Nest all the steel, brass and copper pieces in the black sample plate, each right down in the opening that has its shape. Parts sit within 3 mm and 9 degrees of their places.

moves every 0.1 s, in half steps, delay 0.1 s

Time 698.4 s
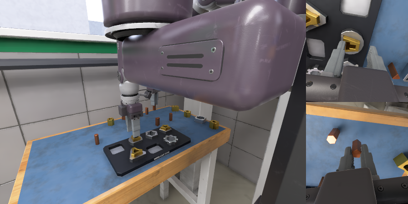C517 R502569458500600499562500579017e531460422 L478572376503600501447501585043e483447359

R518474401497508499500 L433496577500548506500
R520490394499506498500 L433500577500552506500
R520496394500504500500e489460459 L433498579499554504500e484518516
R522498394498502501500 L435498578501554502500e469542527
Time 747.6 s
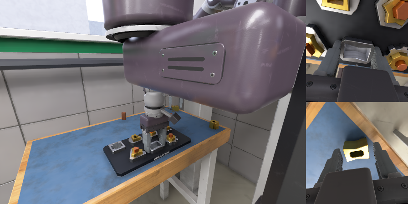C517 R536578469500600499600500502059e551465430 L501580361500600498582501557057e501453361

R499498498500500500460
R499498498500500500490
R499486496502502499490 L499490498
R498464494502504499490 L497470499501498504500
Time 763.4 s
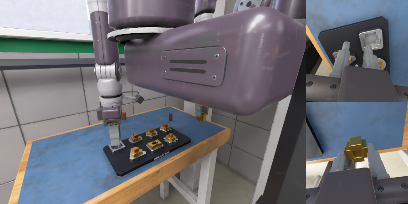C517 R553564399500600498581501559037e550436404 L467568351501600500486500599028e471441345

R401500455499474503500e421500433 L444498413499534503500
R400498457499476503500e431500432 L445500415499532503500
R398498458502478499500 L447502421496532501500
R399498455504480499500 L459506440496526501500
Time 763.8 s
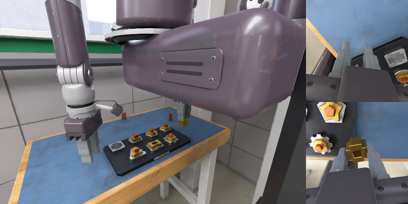C517 R528564388501600498565501576037e530437385 L453569331501600501514498599028e458442326

R397498456504482501500 L475510462499518503500
R398498458504492501500 L487506481499510503500
R399498455503504501500
R399498455499514503500
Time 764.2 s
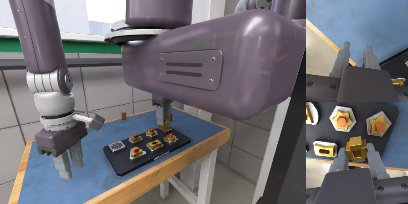C517 R508564380502600502558497581037e524438375 L448570323501600501526499597028e455443321

R396498454495520504500
R395498455495522504500
R396500454497524503500
R402508457499526503500
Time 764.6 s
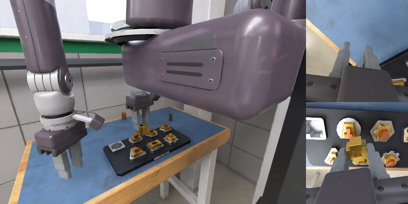C517 R486564370502600501568498573037e515443368 L448570324501600500526500597028e456443322

R409516460499526503500
R436522473499522503500
R468526485499516503500
R490516495
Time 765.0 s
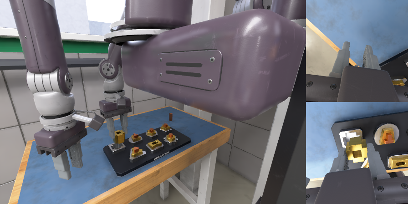C517 R468568362502600500580498560037e508454363 L448570323501600500526500597028e456443322

R499504498501504502500
R502498499
hold
hold
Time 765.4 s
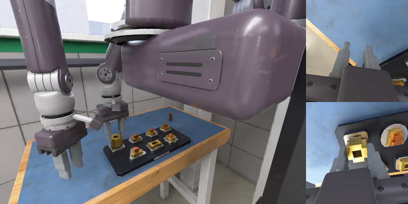C517 R466570361501600500583499556037e507457363 L448570324501600500526500597028e456443322

hold
R503496501 L504498501
R505496503
L504498501
hold
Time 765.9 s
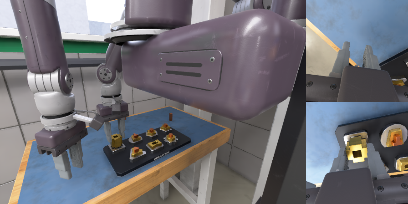C517 R466570362501600500583499556037e507456363 L448570324501600500526500597028e456443322

hold
hold
R501498497
R501500497498500501500
R501502497
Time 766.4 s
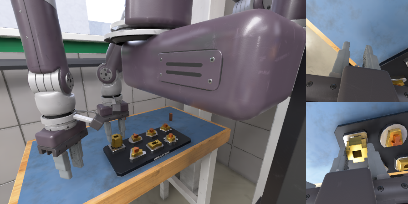C517 R466570361501600500583499556037e507456363 L448570324501600500526500597028e456443322

R502506499
R502508499
R504508499
R502508499
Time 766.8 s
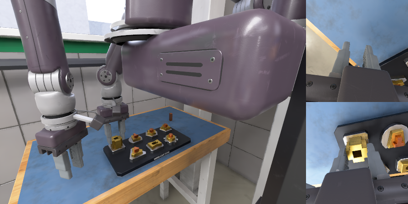C517 R466572361501600499583499556037e507458363 L448570324501600500526500597028e456443322

R502508499
R502508499
R502508499
R502506499
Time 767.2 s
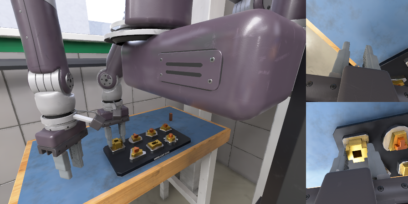C517 R466575361501600499583500556037e506460363 L448570324501600500526500597028e456443322

R502506499
R502508499
hold
R502500499
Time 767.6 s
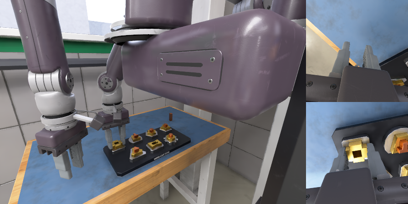C517 R466577361501600499583500556037e506463363 L448570324501600500526500597028e456443322

hold
hold
R502500499500500500512
hold
hold
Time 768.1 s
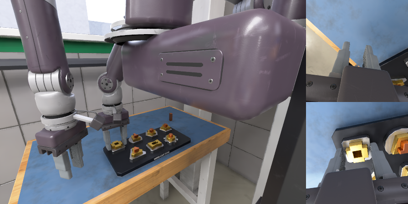C517 R466578361501600499583499556049e506463363 L448570324501600500526500597028e456443322

hold
R505492503 L504498507
R508472506500502500500 L505498528500504500500
R521458514500504500500 L507498553498510501500
R552462536500510500500 L511498578496514501500
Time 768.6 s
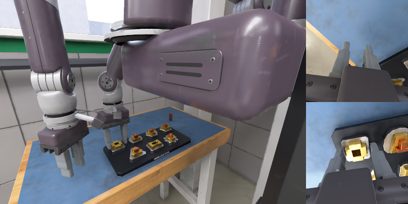C517 R467575362501600499583499556049e506460363 L448570326501600500527500596028e456443324

R577476555500516500500 L512498599497514503500
R589488566500520500500e537462543 L512498608496510506500
R591496567500522500500e538474544 L510498608496506508500
R593500564501526497500e536478545 L510498608496502508500e512502549
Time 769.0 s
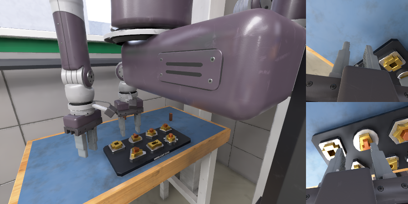C517 R483569374500600499589500545049e515448373 L450570348497600495536506593028e461444347

R592500562501528497500 L510500606498498507500
R592500562502530499500 L513500605501496504500
R591500565502532499500 L513498599504494501500
R586502562501532497500 L511498591506492498500
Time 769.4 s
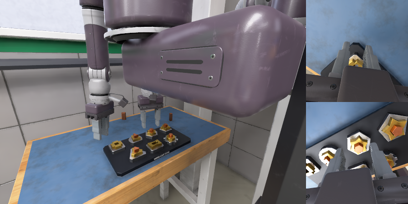C517 R500569386500600499596500528049e521445381 L451571368493600493535509593028e467446356

R574502553501530497500 L509498579507490496500
R554504537502524499500 L507498567507490496500
R534504520500514500500 L506498563506490494500
R515502508500506500500 L509500565506488492500
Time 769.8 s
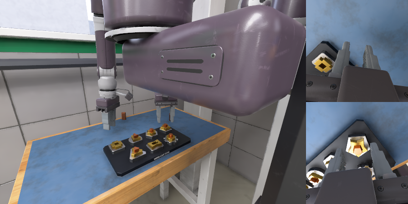C517 R515570397500600499600500507049e528444391 L453571386495600496528505596028e469449365

L510500577506486494500
L509498592505482496500
L510498602504480499500
L512498608502478499500
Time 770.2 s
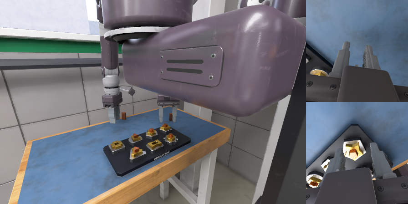C517 R517570398500600499600500504049e529444392 L455571403500600499518501598028e470453372

L512498606502476499500
L510498602502476499500e508540556
L508498590503478501500e504530558
L505500561501484502500
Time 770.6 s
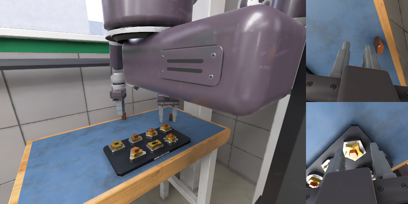C517 R517570398500600499600500504049e528444392 L457571426500600499501501600028e473463382

L503500535502490499500
L501496515
R501498497
L499498498501500502500
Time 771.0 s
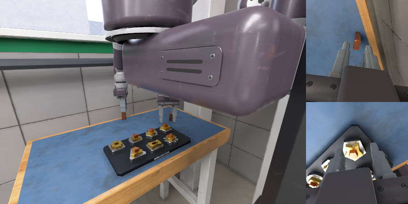C517 R517570398500600499600500504049e529444392 L458571436501600499492501600028e474469386

hold
hold
hold
hold
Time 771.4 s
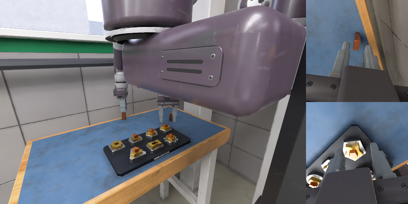C517 R517570399500600499600500504049e529444392 L458571436500600499492501600028e474469386

L499498496
R499498498
hold
hold
R501500497 L501510497
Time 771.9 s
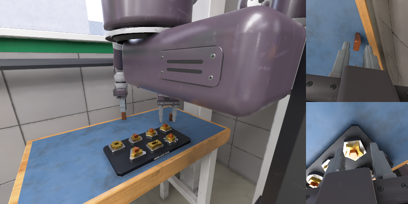C517 R516570398500600499600500504049e529444392 L457571436500600499492501600028e474469386

L501520496
L499520496
L499514498
L502508499
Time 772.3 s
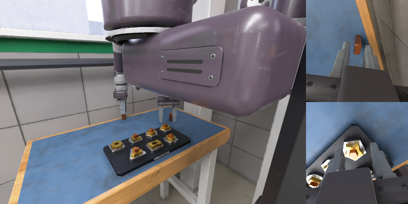C517 R517571398500600499600500504049e528444392 L457575435500600499492501600028e474472385

hold
hold
L499496498500500500492
hold
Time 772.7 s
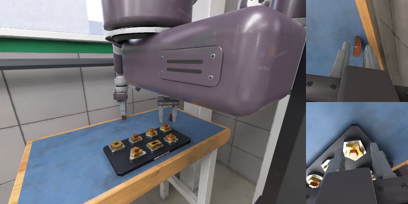C517 R517571398500600499600500504049e528444392 L457576435500600499492501600028e474473385

hold
L502500499500500500480
hold
hold
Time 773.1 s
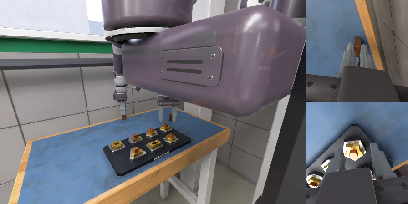C517 R516571398500600499600500504049e528444392 L457576435500600499492501600011e474474385

hold
R501496502500500500480 L501496497
R504488513500496500500 L502476493502494499500
R509482529500492500500 L508454487502488499500
R517484551500490500500 L525442460500480500500
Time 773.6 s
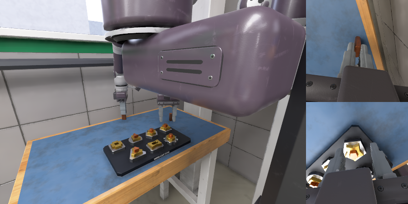C517 R517570400500600499600500506049e529444393 L457574435500600500491500600011e474471385

R521490571502488499500 L541446432498472501500
R525494582502486499500 L552462414497470499500
R524498585502484499500 L557484403497470499500
R522506581502482499500 L558494401497470499500
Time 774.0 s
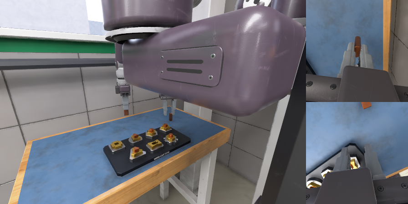C517 R520567414500600499599500515029e535443402 L465564423500600500473500596011e477450383

R520512573502482499500 L558498401498472501500
R514514550502486499500 L556498402499474503500
R509514527502490499500 L556498402497476505500
R503508510502494499500 L558498401498484501500
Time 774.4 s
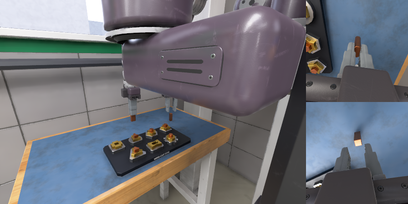C517 R524570429500600498596501527029e540447411 L478564399498600500451499587011e485439378

L558500401500494494500
L558500401501498491500
L558500401499496492500
L556502402499494496500
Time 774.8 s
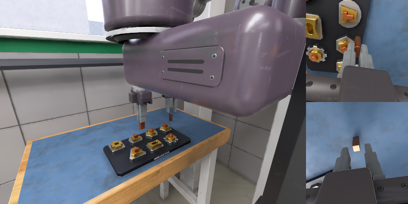C517 R524571430500600499596500529029e540448412 L489563382501600500447500585011e490436376

L551502412499494503500
L537504433499494504500
L522506457
L508504479
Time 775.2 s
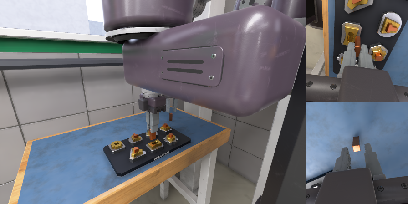C517 R525571430500600499596500529029e540448412 L500564364500600500443500582011e500438375

L502500493
hold
hold
R501500497
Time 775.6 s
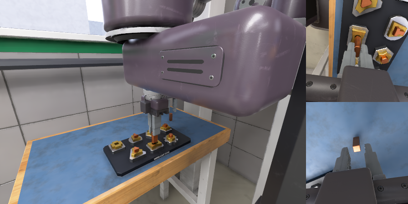C517 R524571430500600499596500529029e540448412 L501565361500600500442500582011e501439375

R499502498 L502502499498500501500
R499504498 L500504500497500499500
R499504498 L500506500
R499504498 L499508498
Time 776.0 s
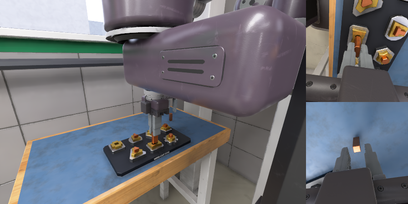C517 R524572430500600499596500529029e539449412 L501565361501600499442501582011e501439375

L501510496
R501502497 L501510497
R502504499 L501510497
R502504499 L499510498
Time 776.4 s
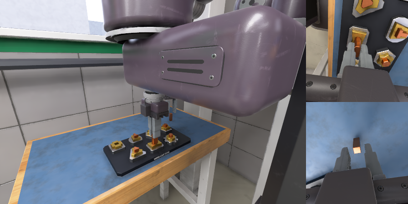C517 R524573430500600499596500529029e539450412 L501568361501600499442502582011e501442376

R499502498 L499510498
R499502498 L499508498
R499502498 L501508497
R499504498 L501510497
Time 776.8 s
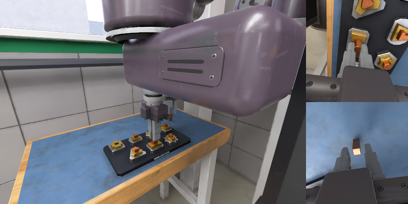C517 R524574430500600499596500529029e539451412 L501570361501600498442502582011e501444377

R501504497 L499510498
R501502497 L499510498
R501502497 L499510498
R499504498 L501510497
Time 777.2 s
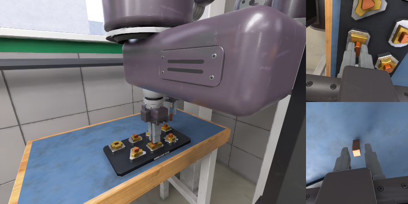C517 R524575430500600499596500529029e539451413 L501573361501600499442502582011e501447377

L501508497
R499500498
hold
hold
hold
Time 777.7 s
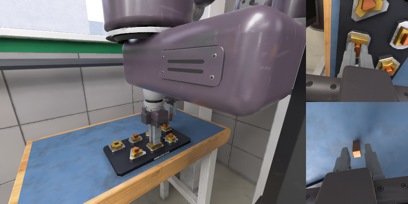C517 R524576430500600499596500529029e539452413 L501574361501600499442502582011e501449378

R501498497502500499470 L499502498500500500513
hold
R499498498500500500500
hold
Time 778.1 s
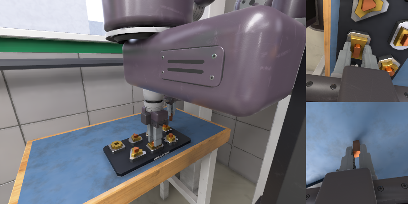C517 R524576430500600500596500529013e539452412 L501575361501600498442502582024e501449378

R499486498 L497488497500498500500
R499466496500504500500 L491470490500494500500
R488446483 L468464475500480500500
R468434460500498500500e499470484 L436474452500460500500e408486490
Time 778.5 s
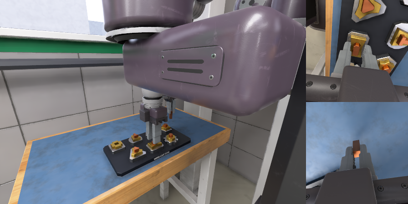C517 R523569429500600500596500527013e539446410 L498570359501600498437502577024e497445376

R450442438500492500500 L414486438501442502500
R435464424500488500500 L406496432501432502500
R433486417500484500500 L405500430501426502500
R431494417500482500500 L408498431499422503500
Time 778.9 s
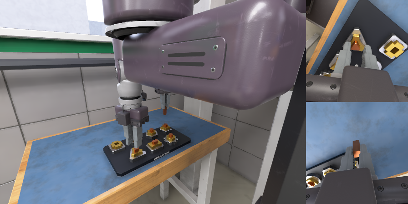C517 R513562417501600500594499534013e534439402 L481568347502600499411502546024e475445372

R431498417498482501500 L408498431499422503500
R433500417498484501500 L408500431499424503500
R432500415498484501500 L410500433499430503500
R432498415499486503500 L414502436499438503500
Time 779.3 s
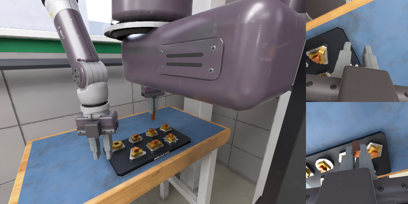C517 R498561399502600501589498545013e525440389 L462568333502600500400502491024e445445348

R435500416499488503500 L430506447497454503500
R433500419498488501500 L453510465497470503500
R433500419498490501500 L475508481499484503500
R433500417498492501500
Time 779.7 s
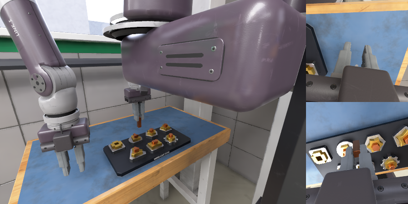C517 R484561382502600501585498553013e517442377 L449570324501600500408501461024e434444329

R435502418498494501500
R436506422499496503500 L502498499
R450512437
R468518460
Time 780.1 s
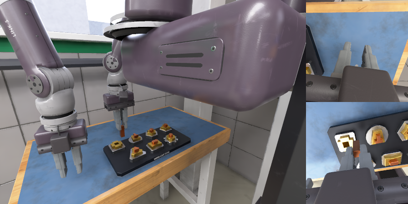C517 R470563365502600501583498556013e510448366 L448570323501600500408501460024e434444327

R485516480
hold
R501500497
R502498499
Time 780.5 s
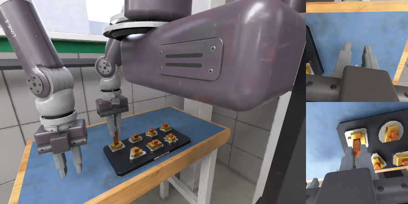C517 R466565361501600500583499556013e508452363 L448570323501600500408501460024e434444328

hold
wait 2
R503498501 L503498501
L503498503
R504498501
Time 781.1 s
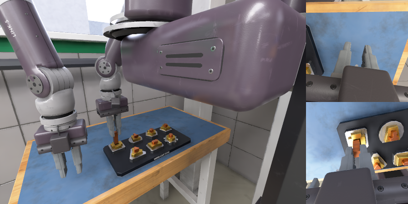C517 R466565361501600500583499556013e508452363 L448570323501600500408501460024e434444328

hold
hold
hold
R502500499
R502502499 L504498499
